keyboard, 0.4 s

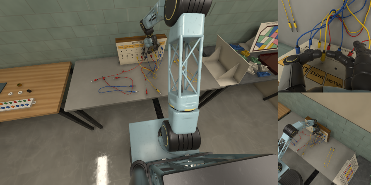R 134 618 856, 27 95 16, -91 31 -28, 9, tips 0 -19 157, 30 98 175, 0 13 160, -30 95 176. Base. Camera 781, 0 85 53, 100 0 0

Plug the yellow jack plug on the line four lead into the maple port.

> d1 f3 s3 i3 q2 j1 z5 thumb 0 -4 0 middle 0 4 0
